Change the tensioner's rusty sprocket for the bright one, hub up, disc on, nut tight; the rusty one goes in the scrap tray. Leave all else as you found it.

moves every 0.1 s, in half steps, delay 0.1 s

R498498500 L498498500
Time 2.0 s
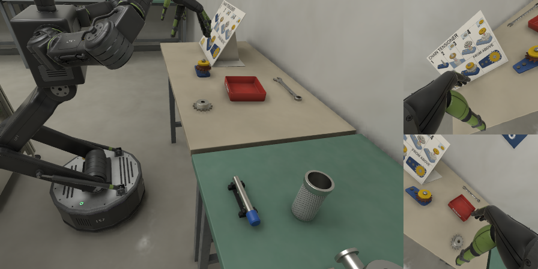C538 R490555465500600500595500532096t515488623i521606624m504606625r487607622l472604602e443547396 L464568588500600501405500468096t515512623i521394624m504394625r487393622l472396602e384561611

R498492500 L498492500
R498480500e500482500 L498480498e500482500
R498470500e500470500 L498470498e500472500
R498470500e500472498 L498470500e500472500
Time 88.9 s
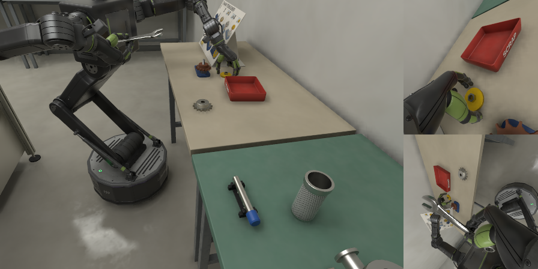C538 R442557442528485595534594505001t515538624i525553626m507554625r490543555l478542550e345559407 L535617527500600500409500542068t515494625i524413625m507410626r490459565l478460558e488547608

L498438502m500502500
L494416504t500497500i500502500m500504500
L482412504500502500500t500495500i499503500m500502499r500500499e484460512
L466424504500506500500t500498500i500502500m500502500r501500500e482462516
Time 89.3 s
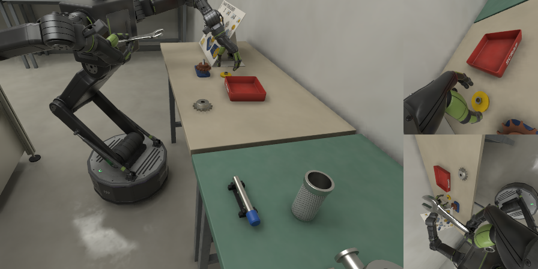C538 R442557442528485595534594505001t515538624i525553626m507554625r490543555l478542550e345559407 L534603527500600500409500542065t515493625i524413625m506413626r490460566l479460559e485540610

L440450504500512500500t500494500i499504500m500504499r500500499e482476524
L420476504500516500500t500501500i500499500m500501500r500500501e482488532
L410494506500518500500i500499500e484494530
L410498506500518500500e484494528
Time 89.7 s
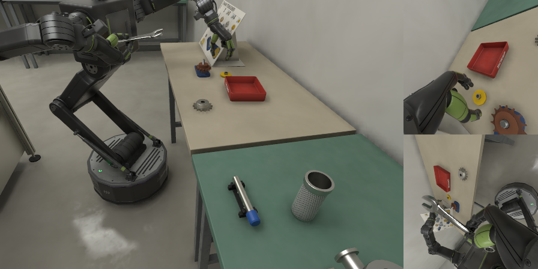C538 R442557442528485595534594505001t515538624i525553626m507554625r490543555l478542550e345559407 L521594528500600500413500550059t515490625i523416625m506416625r490460566l479460559e482537616

L424506506500516502500
L444520504500512502500
L470532502
Rt503513496i497490496m499495497 L490542502
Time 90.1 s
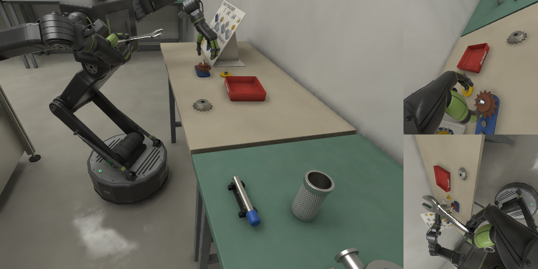C538 R442557442528485595534594505001t515538624i525553626m507554625r490543555l478542550e345559407 L506597528500600500419500559062t515491625i524415625m506415625r490460567l479460559e480538619

L498546502
L500542502
L500526502l500501500
hold
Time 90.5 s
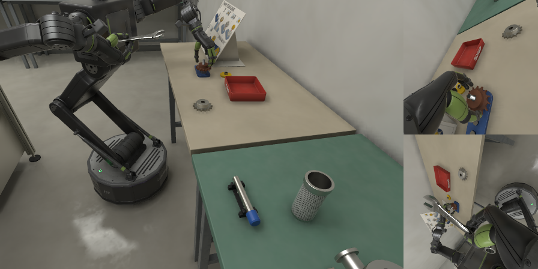C538 R442557442528485595534594505001t516537625i524554626m506554625r490543555l478542550e345559407 L505606528499600500419500559062t515491625i524415625m506415625r490460567l479460559e482542618

hold
Lt500496500i500505500m500505500
hold
Lt500496500i500505500m500505500
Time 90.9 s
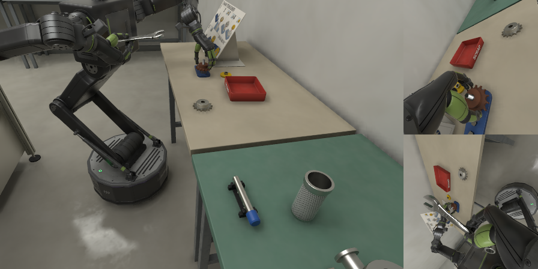C538 R442557442528485595534594505001t516537625i524554626m506554625r490543555l478542550e345559407 L505606528500600500419500559058t515490625i524417625m506417625r490460567l478461559e482542618

Lt500496500i500505500m500505500
Lt500496500i500505500m500505500
Lt500496500i500505500m500505500
Lt500496500i500505500m500505500
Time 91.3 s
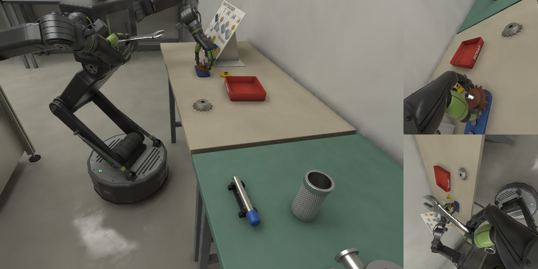C538 R442557442528485595534594505001t516537625i524554626m506554625r490543555l478542550e345559407 L506606528500600500419500559047t515485625i524423625m506424625r490460567l478461559e482542618

Lt500496500i500505500m500505500
Lt500499500i500501500m500501500r500500499
Lt500491498i499504499m500504498r500500498l501499499
Lt501482496i499507498m500508497r500500497l501500497
Lt502477495i499510498m500510497r500500497
Lt502479496i499510498r500500497l501500497
Lt501478496i499512498m499512497r500500497
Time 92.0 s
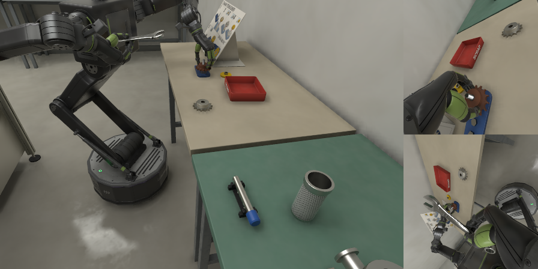C538 R442557442528485595534594505001t516537625i524554626m506554625r490543555l478542550e345559407 L506606528500600500419500559041t515482624i524426625m506426625r490460563l479461557e482542618

Lr500500497l501499498
Lr500500497l500500498
hold
Lt502478495r500499497l500500498
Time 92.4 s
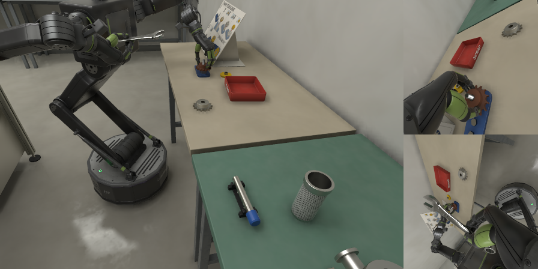C538 R442557442528485595534594505001t516537625i524554626m506554625r490543555l478542550e345559407 L506606528500600500419500559040t515482624i524427625m506427625r490460560l479461554e482542618

L500490502
L500482502
L498478502r500499498l500499499
L498476504e494484502
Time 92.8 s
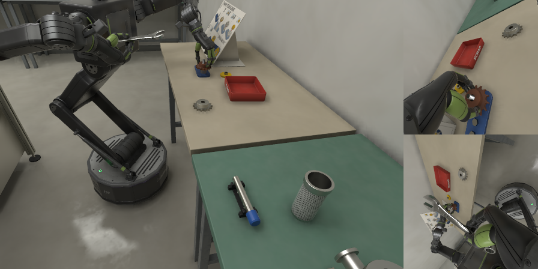C538 R442557442528485595534594505001t516538625i524554626m506554625r490543555l478542550e345559407 L506604528500600500419500559040t515482624i524427625m505427625r490459557l479460552e482541619

L498470502
L498466502t501478495r499498499l500499499
L498462502
L500460504
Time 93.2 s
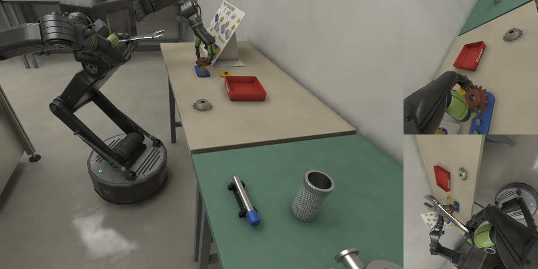C538 R442557442528485595534594505001t516537625i524554626m506554625r490543555l478542550e345559407 L505598528500600500419500559040t515482624i524427625m505427625r490457556l478459551e480538619

L500458502
L498462502
L498474502
Rt501513496m500496498
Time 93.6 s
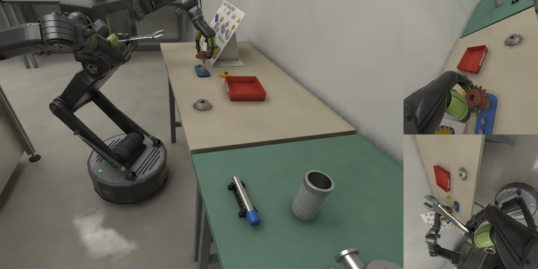C538 R442557442528485595534594505001t516537625i524554626m506554625r490543555l478542550e345559407 L505591528500600500419500559040t515482624i524427625m505427625r490457556l478459551e479535620

hold
hold
L518496484
L540496462e518490456
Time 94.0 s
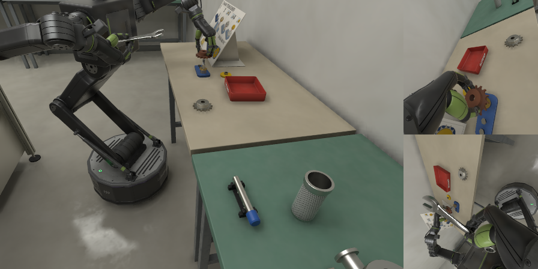C538 R442557442528485595534594505001t515538625i524554626m506554625r490543555l478542550e345559407 L507591527500600500419500559040t515482624i524427625m505427625r490457556l478459551e480535618

L558498444e526490436
L570496432e530498426
L576496428e530504418
L576496428e526508414
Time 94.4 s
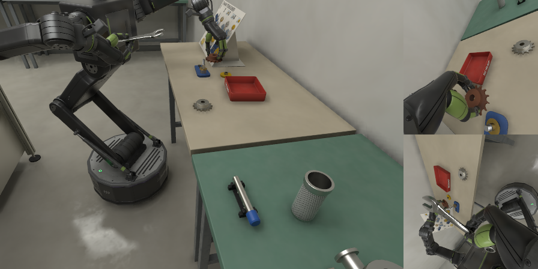C538 R442557442528485595534594505001t515538625i524554626m506554625r490543555l478542550e345559407 L522591513499600500419499559040t515482624i524427625m505427625r490457556l478459551e486534602

L574496428e522512412
L574496428e516516412
L576496428e513522404
L574498430e509530400
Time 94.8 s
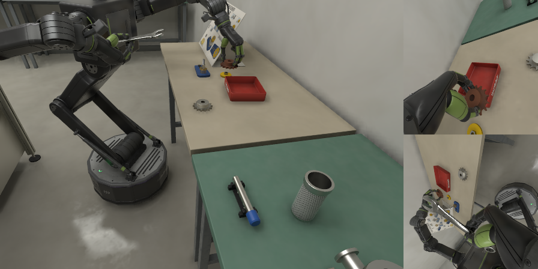C538 R442557442528485595534594505001t515538625i524554626m506554625r490543555l478542550e345559407 L538591497499600501419499559040t515482624i524427625m505427625r490457556l478459551e490538583

L566514438498498500500e503536404
L556532450
L534552472
L514562488
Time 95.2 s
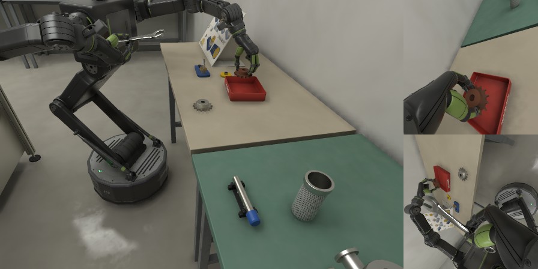C538 R442557442528485595534594505001t515538625i524553626m506554625r490543555l478542550e345559407 L550598485499600500419499558040t515482624i524427625m505427625r490457556l478459551e490547565

L504564500
L500560504
L498548504
L498532502t500483497i498508499m501508498e500514496
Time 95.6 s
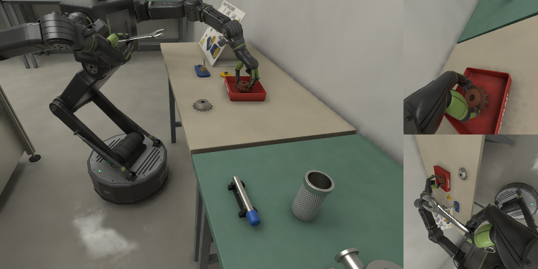C538 R442557442528485595534594505001t515538625i524554626m506554625r490543555l478542550e345559407 L550612485499600500419499558040t515482624i524427625m505427625r490457556l478459551e491554565

L498512502t500494499i499503499m500503499e500502494
Lt500501500i500499500m500499500
Rt503513495i497490496 Lt500503500i501497500m499497500
Lt500505500i500495500m500495500
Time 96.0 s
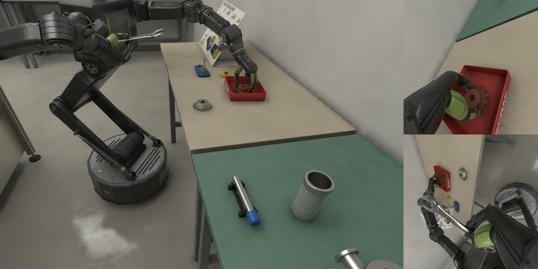C538 R442557442528485595534594505001t515538625i524554626m506554625r490543555l478542550e345559407 L550613485500600500419500558044t515484625i524425625m505425626r490457556l478459551e491554565

L498500502t500512500i500487500m500487500r500502504l500500503
Lt500509500i500490500m501489500r500501504l500501503
Lt500505500i500494500m501491500r500502507l501502506
Lm501498500l500501503
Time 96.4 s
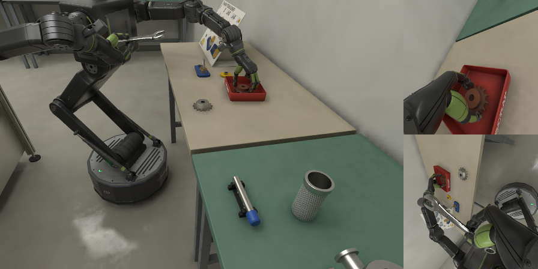C538 R442557442528485595534594505001t516538624i524554626m506554625r490543555l478542550e345559407 L550614485499600500419500558066t515494625i524414626m506413626r490459560l478460554e491554564

Lt500499500m500501500r500500504
Lr500500502l500500502
Lr500500502
hold
Lr500500501l501500501
Ll501500501
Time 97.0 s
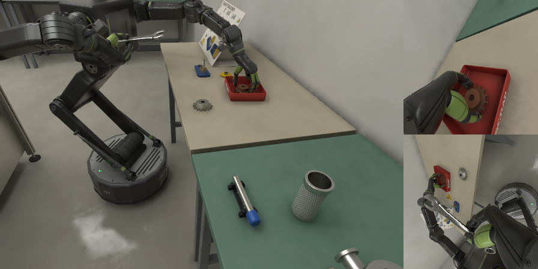C538 R442557442528485595534594505001t516538624i524554626m506554625r490543555l478542550e345559407 L550614485499600500419500558064t515493625i524414626m506413626r490459566l479460558e491554564

L498494502
L498474502l500500501
L498450502
L500428504
L498414502
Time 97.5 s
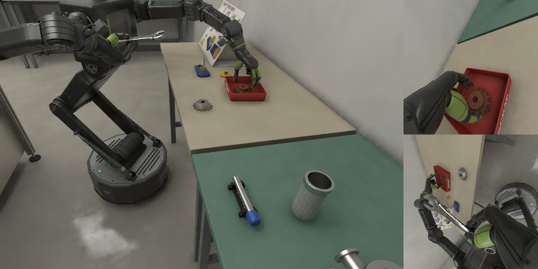C538 R442557442528485595534594505001t516538624i524554626m506554625r490543555l478542550e345559407 L550605485500600500419500558064t515493625i524414626m506413626r490459566l478460559e491550565

L488412494500504500500
L472424482500510500500e488460488
Rt501513496 L448454464500520500500
L426484446500528500500
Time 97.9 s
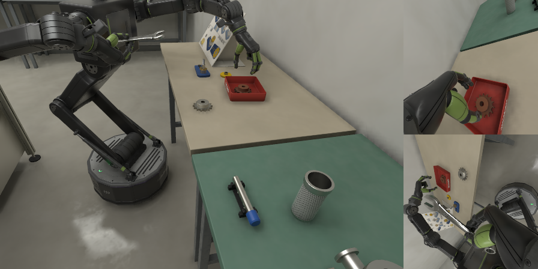C538 R442557442528485595534594505001t515538624i524554626m506554625r490543555l478542550e345559407 L545590481500600500423500564064t515493625i524414626m506413626r490459566l478460559e489543563

L414502436500534500500
L414506434500534500500
L414508434500534500500e490504466
L414506434498534500500e488502462
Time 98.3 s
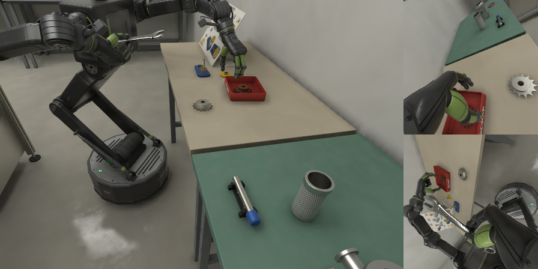C538 R442557442528485595534594505001t515538624i524554626m506554625r490543555l478542550e345559407 L527591466500600501442499581064t515493625i524414626m506413626r490459566l478460559e487544558

L412506436498534500500
L416506438500532500500
L428506448500526500500e488530456
L444504460498522500500e490526466
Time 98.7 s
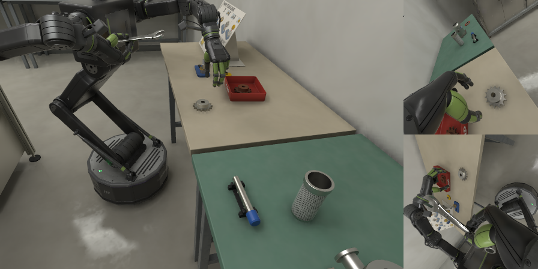C538 R442557442528485595534594505001t515538624i524554626m506554625r490543555l478542550e345559407 L509593452500600501462499592064t515493625i524414626m506413626r490459566l478460559e485547549

L470502480
hold
L498496502
hold
hold
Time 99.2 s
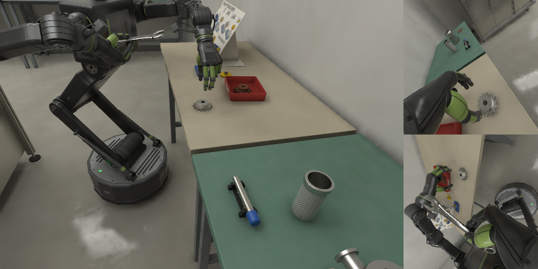C538 R442557442528485595534594505001t515538624i524554626m506554625r490543555l478542550e345559407 L505594449500600500467500594064t515493625i524414626m506413626r490459566l478460559e484548547

hold
L498516504
L500534504
L500552504
L500562504e506550496
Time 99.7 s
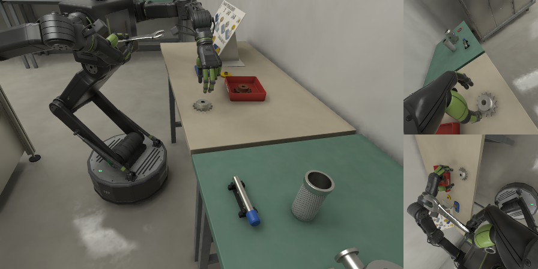C538 R442557442528485595534594505001t515538624i524554626m506554625r490543555l478542550e345559407 L506599449500600500467500594064t515493625i524414626m506413626r490459566l478460559e485552547

L500560504
L500550504
L498538504500500500500
L498532502
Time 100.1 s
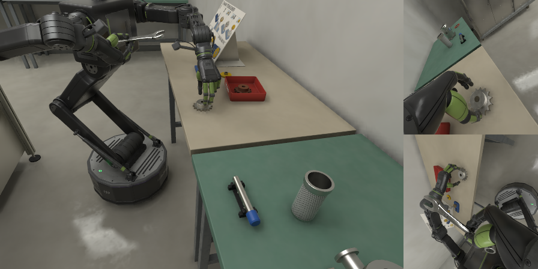C538 R442557442528485595534594505001t515538624i524554626m506554625r490543555l478542550e345559407 L506611449500600500467500594064t515493625i524414626m506413626r490459566l478460559e485560548

L498518502
hold
hold
Lt500496500i500504500m500505500
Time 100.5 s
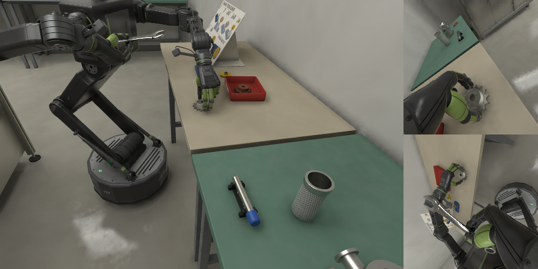C538 R442557442528485595534594505001t515538624i524554626m506554625r490543555l478542550e345559407 L506615449500600500467500594064t515493625i524414626m506413626r490459566l478460559e485562548

hold
Lt500496500i500505500m500505500
Lt500496500i500505500m500505500
Lt500496500i500505500m500505500
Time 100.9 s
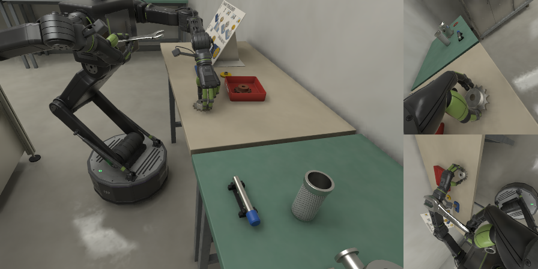C538 R442557442528485595534594505001t515538624i524554626m506554625r490543555l478542550e345559407 L506615449500600500467500594054t515488625i524419626m506420626r490459566l478460559e485562548

Lt500496500i500505500m500506500
Lt500496500i500505500m500506500
Lt500496500i500506500m500506500
Lt500496500i500506500m500506500
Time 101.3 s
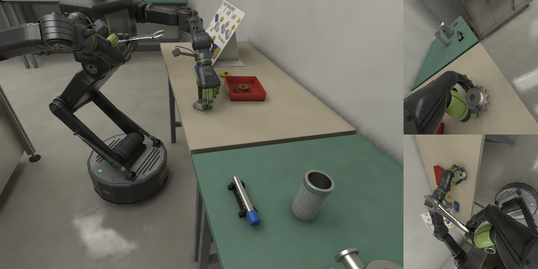C538 R442557442528485595534594505001t515538624i524554626m506554625r490543555l478542550e345559407 L506615449500600500467500594043t515484625i524425626m506427626r490459566l478460559e485562548

Li499502499m500502499
Lt501488498i499505499m500505498r500500498l501500499
Lt501479496i499508498m500508497r500500497l501500497
Lt502477495i499510498m500510497
Lt502477495i499512498m500512497r500500497l501500497
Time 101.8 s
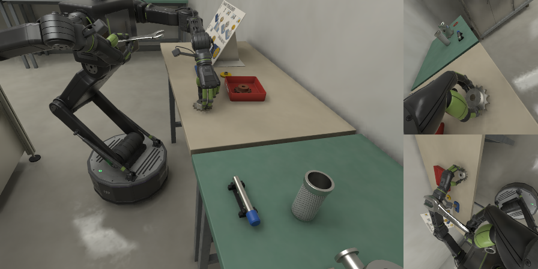C538 R442557442528485595534594505001t515538624i524554626m506554625r490543555l478542550e345559407 L506615449500600500467500594041t515482624i524426625m506428625r490460563l479460557e485562548

Lm500512496r500500497
Ll500500498
Lr500500497l500500498
hold
Lr500499497l500499498
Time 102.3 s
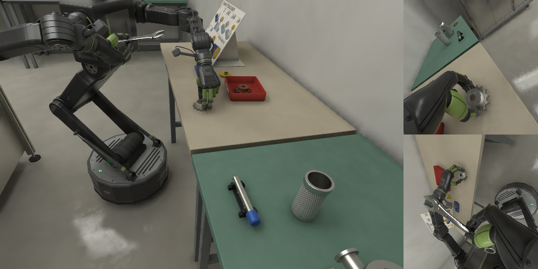C538 R442557442528485595534594505001t515538624i524554626m506554625r490543555l478542550e345559407 L506615449500600500467500594040t515482624i524427625m506428625r490460559l479460554e485562548

hold
hold
Lm500511497r500499499l500499498
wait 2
L498476502r499499499
L498454502
